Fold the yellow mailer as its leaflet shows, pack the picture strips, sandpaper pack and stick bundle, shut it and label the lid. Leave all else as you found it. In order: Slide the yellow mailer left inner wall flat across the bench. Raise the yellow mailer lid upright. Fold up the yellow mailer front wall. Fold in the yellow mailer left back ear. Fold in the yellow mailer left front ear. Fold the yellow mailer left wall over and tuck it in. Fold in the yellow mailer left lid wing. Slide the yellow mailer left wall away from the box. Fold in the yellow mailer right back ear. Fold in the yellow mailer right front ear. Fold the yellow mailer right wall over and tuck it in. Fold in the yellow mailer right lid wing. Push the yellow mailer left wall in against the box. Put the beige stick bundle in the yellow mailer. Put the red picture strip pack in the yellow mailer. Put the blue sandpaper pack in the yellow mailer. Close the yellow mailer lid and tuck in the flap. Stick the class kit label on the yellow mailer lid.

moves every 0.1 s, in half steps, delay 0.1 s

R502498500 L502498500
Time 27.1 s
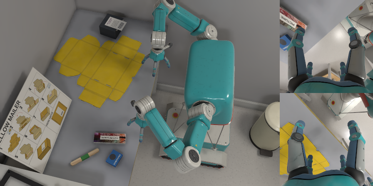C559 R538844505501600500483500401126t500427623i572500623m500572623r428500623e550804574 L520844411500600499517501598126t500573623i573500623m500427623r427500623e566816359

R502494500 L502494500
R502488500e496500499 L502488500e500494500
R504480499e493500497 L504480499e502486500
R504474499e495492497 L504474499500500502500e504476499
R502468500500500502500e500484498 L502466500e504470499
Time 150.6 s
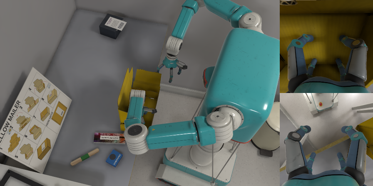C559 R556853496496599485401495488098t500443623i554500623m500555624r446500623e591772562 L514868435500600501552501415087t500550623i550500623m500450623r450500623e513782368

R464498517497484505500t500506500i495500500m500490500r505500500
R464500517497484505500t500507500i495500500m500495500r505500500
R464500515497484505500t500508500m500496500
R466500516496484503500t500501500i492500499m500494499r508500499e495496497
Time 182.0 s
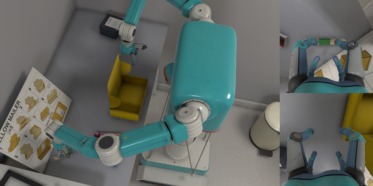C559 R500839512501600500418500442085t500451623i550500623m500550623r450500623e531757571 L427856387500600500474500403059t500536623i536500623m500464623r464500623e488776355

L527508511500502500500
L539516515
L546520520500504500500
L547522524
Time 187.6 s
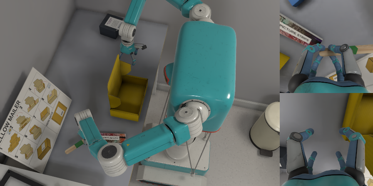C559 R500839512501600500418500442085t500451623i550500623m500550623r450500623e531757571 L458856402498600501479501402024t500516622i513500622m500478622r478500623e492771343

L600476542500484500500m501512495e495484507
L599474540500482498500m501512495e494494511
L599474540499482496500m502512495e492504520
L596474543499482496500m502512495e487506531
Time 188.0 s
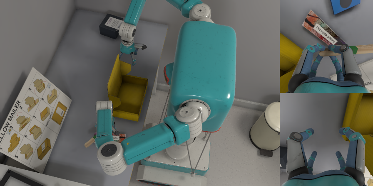C559 R500839512501600500418500442085t500451623i550500623m500550623r450500623e531757571 L479850411498600501491500400024t500516622i513500622m500478622r478500623e491768344

L592476546499480496500m502512495e484506544
L590476556499480496500m502512495
L584478566499480494500m502512495
L569482577497480493500m502512495
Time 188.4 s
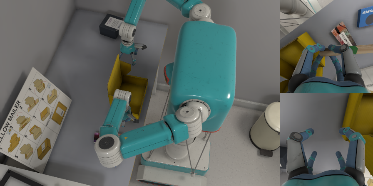C559 R500839511501600500418500442085t500451623i550500623m500550623r450500623e531757571 L500845422501600500505500400024t500516622i513500622m500478622r478500623e487770353

L557486589496480491500m502512495
L543490598498478490500m502512495
L529492602498478490500m502512495
L518494605496478491500m502512495
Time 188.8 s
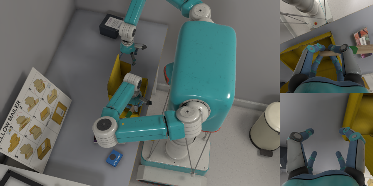C559 R500839512501600500418500442085t500451623i550500623m500550623r450500623e531757571 L513842444509600498523496403024t500516622i513500622m500478622r478500623e484775380

L512496606496478489500i491500495m502512495
L505498603496478489500m502512495r513500495
L501500593496480489500m502512495
L499500569497486493500m502512495
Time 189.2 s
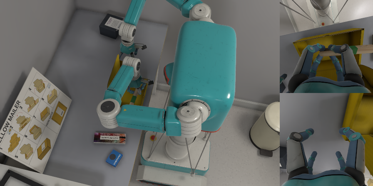C559 R500839512501600500418500442085t500451623i550500623m500550623r450500623e531757571 L515842464516599496536491407024t500516622i513500622m500478622r478500623e486778396

L498500543499492496500m502512495
L499500518500496498500m502512495
L501498504500498500500i491500496m502513495
Lm502513495
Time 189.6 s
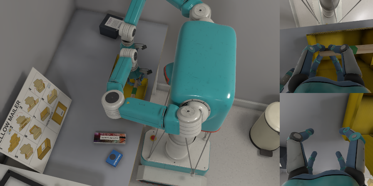C559 R500839512501600500418500442085t500451623i550500623m500550623r450500623e531757571 L515843475521598496543487410024t500516622i513500622m500478622r479500623e490780405

Lm503512495
L502500500m503512495
L502512500m503512495
L504528499m503512495
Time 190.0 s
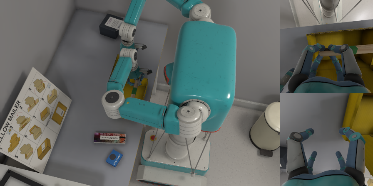C559 R500839512501600500418500442085t500451623i550500623m500550623r450500623e531757571 L515843475521598496543487411024t500516622i514500622m500478622r479500623e490780405

L504548499m503512495
L506564499m503512495e511532504
L504566499m503512495e511530506
L504560499m503512495
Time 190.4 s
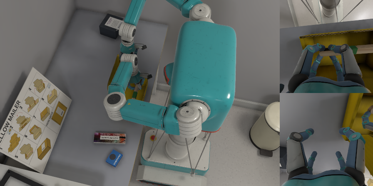C559 R500839512501600500418500442085t500451623i550500623m500550623r450500623e531757571 L515857475521598496543487411024t500516622i514500622m500478622r479500623e492787407

L502544500m503512495r512500495
L502530500m503512495
L502520500m503512495
L502516500500498500500t500495497i493500497m502509496r509500496
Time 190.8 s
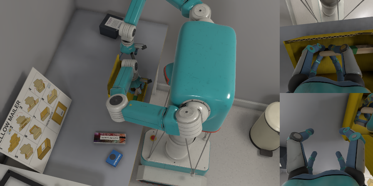C559 R500839512501600500418500442085t500451623i550500623m500550623r450500623e531757571 L516864475521598496543487410024t500516622i514500622m500478622r479500623e494791407

L500508500t500498499i497500499m501503499r503500499
L500500500t500501500i501500500m500499500r499500500
Lt500502500i502500500m500498500r498500500
Lt500503500i503500500m500497500r497500500
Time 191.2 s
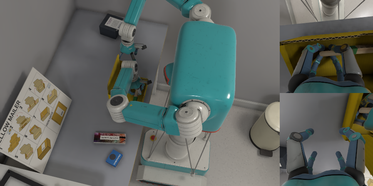C559 R500839512501600500418500442085t500451623i550500623m500550623r450500623e531757571 L516866475521598496543487411027t500517622i515500623m500477623r477500623e494792407

Lt500504500i504500500m500496500r496500500
Lt500509500i512500500m500493500r493500500
Lm500496500r495500500
Lt500506501m500499501r499500500
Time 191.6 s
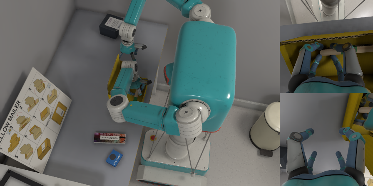C559 R500839512501600500418500442085t500451623i550500623m500550623r450500623e531757571 L516866475521598496543487411039t500524622i522500623m500472623r472500623e494792407

hold
L502496500m500501500
L502484500
L502466500
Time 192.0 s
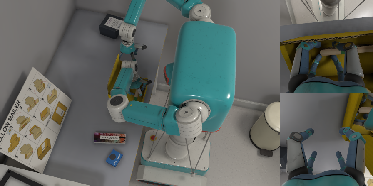C559 R500839512501600500418500442085t500451623i550500623m500550623r450500623e531757571 L516866475521598496543487411043t500528623i527500623m500472623r472500623e494792407

L502448498
L504436497
L510426498
L514424497
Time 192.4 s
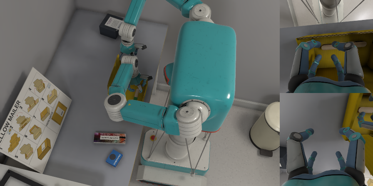C559 R500839512501600500418500442085t500451623i550500623m500550623r450500623e531757571 L516854475521598496544487411043t500528623i528500623m500472623r472500623e492787406

L514438497
L510458498
L506478499
hold
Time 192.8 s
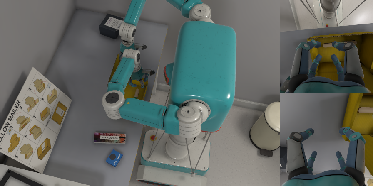C559 R500839512501600500418500442085t500451623i550500623m500550623r450500623e531757571 L518843474521598496544487411043t500528623i528500623m500472623r472500623e490780405

L502496500
hold
L502498498500502500500t500504499i505500500m500496500r496500500
L500498488502506502500t500513499i513500500m500487500r488500500
L499496472504510501500t500520500i521500500m500480500r480500500e489492476
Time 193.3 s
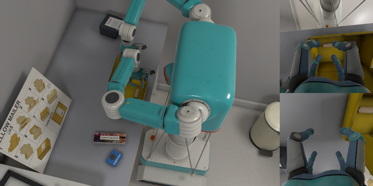C559 R500839512501600500418500442085t500451623i550500623m500550623r450500623e531757571 L518843473521598496542488410051t500533623i532500623m500468623r468500623e489780404

L497496450504520501500t500524500i525500500m500475500r475500500
L495496430507530503500i519500500m500481500
L495496418507534505500
L498496413507534505500
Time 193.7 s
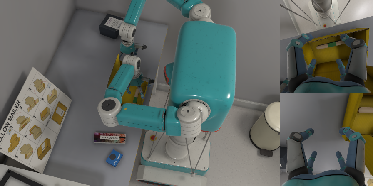C559 R500839512501600500418500442085t500451623i550500623m500550623r450500623e531757571 L517842462518598497527492404096t500555623i554500623m500446623r446500624e486779396

L500498414507534505500
L500498414507536505500
L498500415507536503500
L492502416505536503500
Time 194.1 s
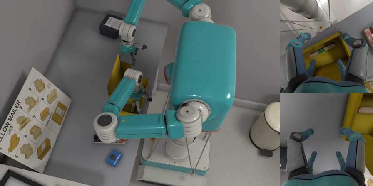C559 R500839512501600500418500442085t500451623i550500623m500550623r450500623e531757571 L516842443514599499500499400100t500557623i557500623m500443623r443500623e484777378

L479504421505536505500
L466506425505534505500e512474421
L451508434503534506500
L441510444503536506500
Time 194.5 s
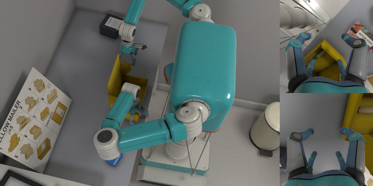C559 R500839511501600500418500442085t500451623i550500623m500550623r450500623e531757571 L510844426510600500474503403100t500557623i557500623m500443623r443500623e486773359

L434512451503536506500
L430514454503536507500
L431518456503536507500
L431522458501536506500
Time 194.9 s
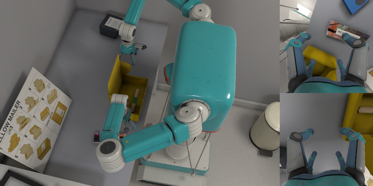C559 R500839511501600500418500442085t500451623i550500623m500550623r450500623e531757571 L495847415505600501449503414100t500557623i557500623m500443623r443500623e490769347

L434528462501536506500
L441530466501534506500
L458522473501526504500
L474514482498516502500
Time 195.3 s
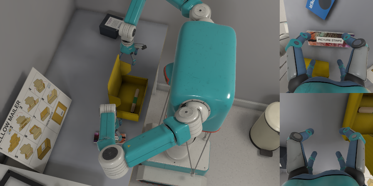C559 R500839511501600500418500442085t500451623i550500623m500550623r450500623e531757571 L481854407501600501429502430100t500557623i557500623m500443623r443500623e493769341

L489506494500508502500
L498500498500502502500
hold
hold
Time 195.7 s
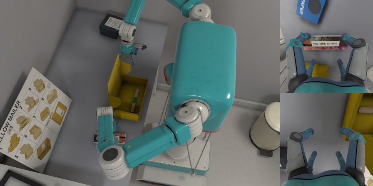C559 R500839512501600500418500442085t500451623i550500623m500550623r450500623e531757571 L479856405500600501425501433100t500557623i557500623m500443623r443500623e493770340

L502506502
L502518502
L502530502
L502536502
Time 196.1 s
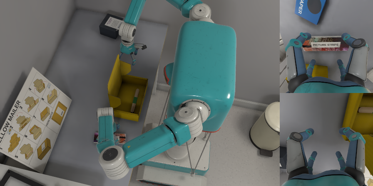C559 R500839512501600500418500442085t500451623i550500623m500550623r450500623e531757571 L479859406500600501426501433100t500557623i557500623m500443623r443500623e493771341

L502534502
L502530500
L502524498
L502518500
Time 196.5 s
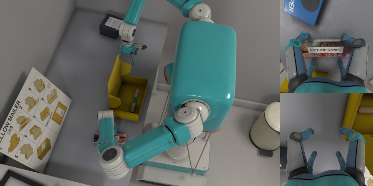C559 R500839512501600500418500442085t500451623i550500623m500550623r450500623e531757571 L479866406500600501426501433100t500557623i557500623m500443623r443500623e493776342

L500508500
hold
hold
Lt500493500i495500500m500504500r504500500
Lt500492500m500505500r505500500
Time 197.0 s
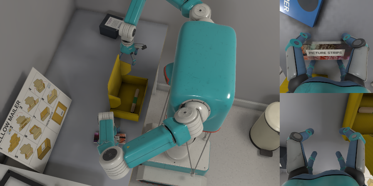C559 R500839512501600500418500442085t500451623i550500623m500550623r450500623e531757571 L479868406500600501426501433100t500556623i557500623m500443623r443500623e493778343

Li495500500m500505500r505500500
Lt500498500i495500500m500505500r505500500
Li495500500m500505500r505500500
Li495500500m500505500r505500500
Lt500499500i495500500m500505500r505500500
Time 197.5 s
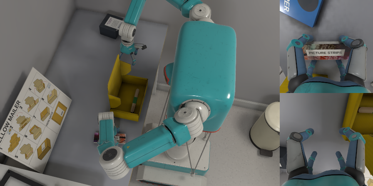C559 R500839512501600500418500442085t500451623i550500623m500550623r450500623e531757571 L479868406500600501426501433086t500549623i550500623m500450623r450500623e493778343

Lt500497500i495500500m500505500r505500500
Li495500500m500505500r505500500
Lt500496500i495500500m500505500r505500500
Lt500495500i500500501m500499500r505500500
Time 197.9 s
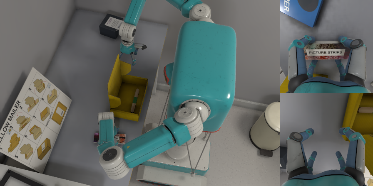C559 R500839512501600500418500442085t500451623i550500623m500550623r450500623e531757571 L479868406500600501426501433079t500547623i545500623m500455623r455500623e493778343

Lt500499500i499500500m500501500r501500500
Lt500497500i493500499m500507499r506500499
Lt500493499i487500498m500514498r511500498
Lt500490499i484500498m500516498r515500498
hold
Lr513500498
hold
L502496502
L502488500
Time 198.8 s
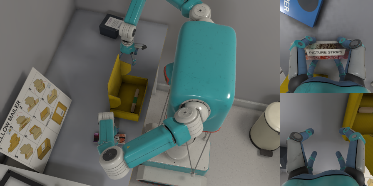C559 R500839512501600500418500442085t500451623i550500623m500550623r450500623e531757571 L479868406500600501426501433073t500544623i543500623m500458623r459500623e493778343

L502478500
L502468500e497476496
L502460500
L502464500
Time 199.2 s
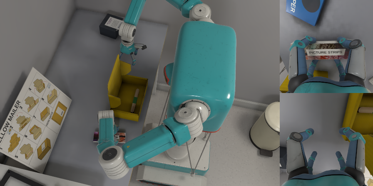C559 R500839511501600500418500442085t500451623i550500623m500550623r450500623e531757571 L479863406500600501426501433073t500544623i543500623m500458623r459500623e493775342

L500474500
L502486500
hold
hold
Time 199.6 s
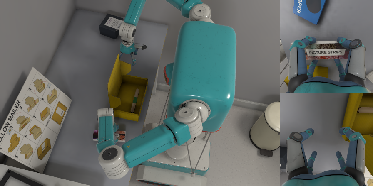C559 R500839512501600500418500442085t500451623i550500623m500550623r450500623e531757571 L479859406500600501426501433073t500544623i543500623m500458623r459500623e493772341

L507490505502494500500
L516482511502486500500
L528472519504476501500
L538464528507468503500
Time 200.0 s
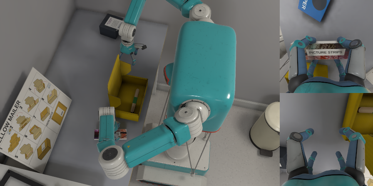C559 R500839511501600500418500442085t500451623i550500623m500550623r450500623e531757571 L482857408500600502431502428073t500544623i543500623m500458623r459500623e493771341

L540462531506462501500
L541462535506462501500
L542464537506464501500
L544466539504462499500
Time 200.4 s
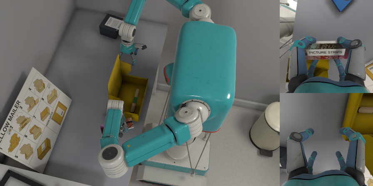C559 R500839512501600500418500442085t500451623i550500623m500550623r450500623e531757571 L490849415498600507453505412073t500544623i543500623m500458623r459500623e492770342

L548472540504462499500
L551478541504462499500
L555484543504462499500
L557490542504462499500m501514498
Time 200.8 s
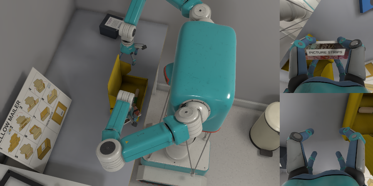C559 R500839512501600500418500442085t500451623i550500623m500550623r450500623e531757571 L500844424497600509480508402073t500544623i543500623m500458623r459500623e489772348

L557494544502462500500m501514498
L552496547502462500500m501514498
L541496557502462500500m501514498
L531496565500462500500m501514498
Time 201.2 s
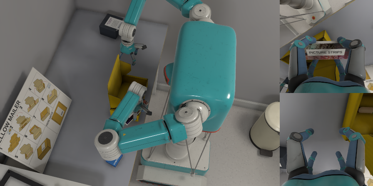C559 R500839512501600500418500442085t500451623i550500623m500550623r450500623e531757571 L512843434495599509508510401073t500544623i543500623m500458623r459500623e486779360

L516496572500462500500m502514498
L504496575500462498500m502514498
L496496574498462498500m502514498
L489496571498466500500m502514498
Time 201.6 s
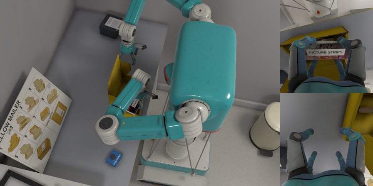C559 R500839512501600500418500442085t500451623i550500623m500550623r450500623e531757571 L514843450494600506536508407073t500544623i543500623m500458623r459500623e486784379

L488496557498474502500m502514498
L493496536498482500500m502514498
L497496515500492500500m502514498r512499498
Lm502514498r512499498
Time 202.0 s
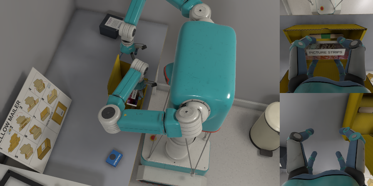C559 R500839512501600500418500442085t500451623i550500623m500550623r450500623e531757571 L512842461493600503552506415073t500544623i543500623m500458623r459500623e487785391

Lm502514498r512499498
L502498500m502514498r513499498
L500500500m502514498r513499498
L492506501i486499497m502514498r512499498
L482516503i486499497m502514498r512499498
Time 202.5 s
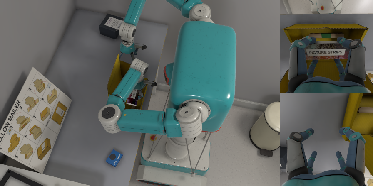C559 R500839512501600500418500442085t500451623i550500623m500550623r450500623e531757571 L511843461492600503552507415073t500544623i543500623m500458623r459500623e487785391

L467530508i486499498m502514498r512499498
L456542512i486499498m502514498r513499498
L457546512i486499498m502514498r513499498
L467546508i486499498m502514498r512499498
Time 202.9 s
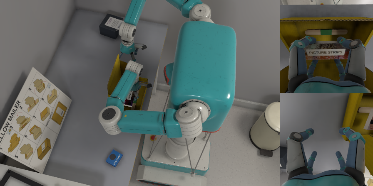C559 R500839512501600500418500442085t500451623i550500623m500550623r450500623e531757571 L504849463493600503552507415073t500544623i543500623m500458623r459500623e488788391

L482548503i486499498m502514498r512499498e507516505
L492550501i486499498m502514498r512499498
L498540500i486499498m502514498r512499498
L502528500i486499498m502514498r512499498
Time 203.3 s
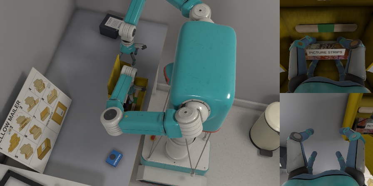C559 R500839512501600500418500442085t500451623i550500623m500550623r450500623e531757571 L499860464492600503552507415073t500544623i543500623m500458623r459500623e489792391

L502518498i486499498m502514498r512499498
L502514500t500494500i489499499m502510499r509499499
L502506500t500498500i496500500m501504500r503500500
L502500500t500501500i501500500m500499500r499500500
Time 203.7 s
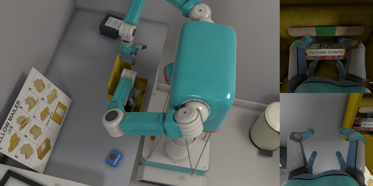C559 R500839512501600500418500442085t500451623i550500623m500550623r450500623e531757571 L499866464492600503552507415073t500544623i543500623m500458623r459500623e491795392

Lt500502500i502500500m500498500r498500500
Lt500503500i503500500m500497500r497500500
Lt500504500i504500500m500496500r496500500
Lt500506500i507500500m500493500r491500500
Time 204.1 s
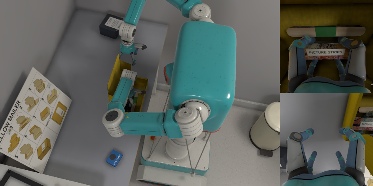C559 R500839512501600500418500442085t500451623i550500623m500550623r450500623e531757571 L499866464492600503552507415079t500547623i545500623m500455623r456500623e491795392

Lt500504500i507500500r493500500
Lt500501500i504500500m500497500r496500500
hold
L502494500
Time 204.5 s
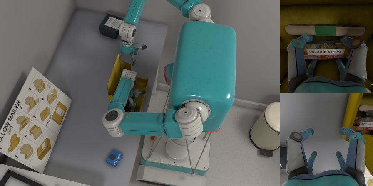C559 R500839512501600500418500442085t500451623i550500623m500550623r450500623e531757571 L499866464492600503552507415089t500552623i551500623m500449623r449500623e491795392

L502482500i499500500
L502466500
L502450500
L506440497
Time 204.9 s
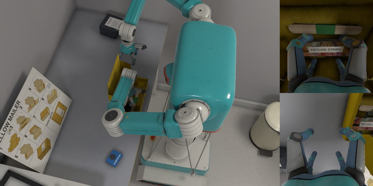C559 R500839512501600500418500442085t500451623i550500623m500550623r450500623e531757571 L500863464492600504552507415089t500551623i551500623m500449623r449500623e490794391

L519442494
L535450491
L555450488
L566450485
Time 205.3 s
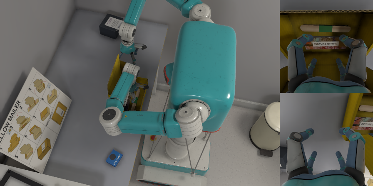C559 R500839512501600500418500442085t500451623i550500623m500550623r450500623e531757571 L503851463492600504552507415089t500551623i551500623m500449623r449500623e488789390

L555460488
L537472491
L518486497
L506494499
